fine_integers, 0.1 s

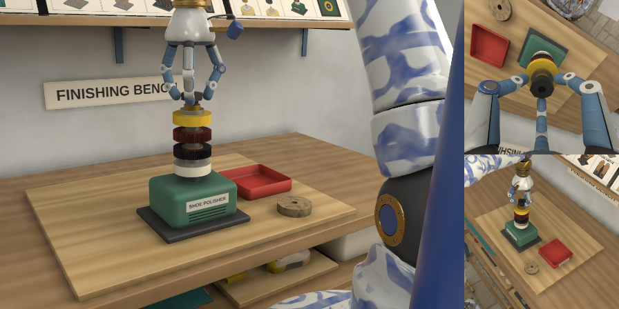R 552 34 260, 0 -1 -100, -3 100 -1, 48, tips 0 -32 146, 28 16 147, -28 16 146. Base. Camera -166 352 393, 83 -47 -30, -49 -87 2
55220,3419,25967,428,-31387,94,4822,0,-3194,14617,2768,1577,14684,-2823,1618,14636,0,0,0

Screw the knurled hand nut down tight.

55194,3439,25953,379,-31384,98,4249,0,-2894,14617,2368,1327,14584,-2523,1468,14636,12,2,0
